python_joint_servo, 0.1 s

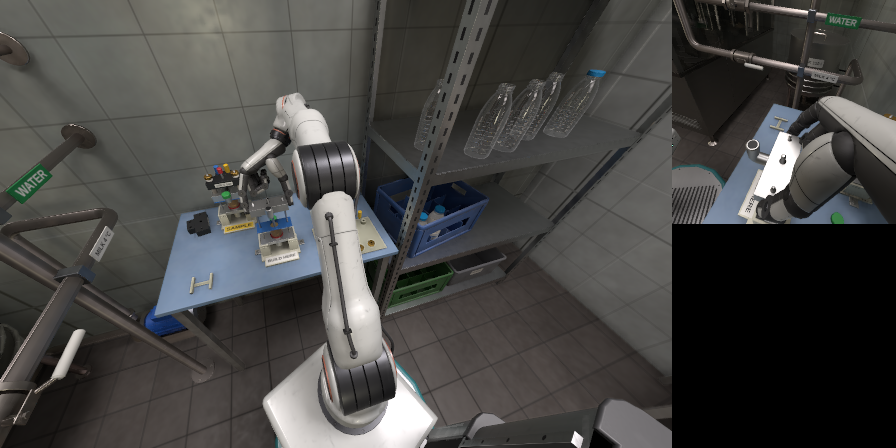R joints 25 32 67 -13 135 -131, 556 -87 1013, -44 18 -88, 38 92 0, 75, tips 21 1 177, 20 131 179, 9 64 89, -14 61 79, -31 60 72. Torso joints 391. Base. Camera 5 103 1461, 54 -46 -70, -65 -76 0
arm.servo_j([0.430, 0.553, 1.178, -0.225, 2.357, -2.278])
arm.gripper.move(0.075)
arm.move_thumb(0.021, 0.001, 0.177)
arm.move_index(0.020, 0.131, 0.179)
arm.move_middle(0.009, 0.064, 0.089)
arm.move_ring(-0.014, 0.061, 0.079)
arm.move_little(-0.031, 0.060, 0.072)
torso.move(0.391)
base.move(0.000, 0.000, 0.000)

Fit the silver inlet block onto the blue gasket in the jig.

arm.servo_j([0.431, 0.562, 1.237, -0.171, 2.260, -2.258])
arm.gripper.move(0.060)
arm.move_thumb(0.025, 0.043, 0.175)
arm.move_index(0.024, 0.090, 0.177)
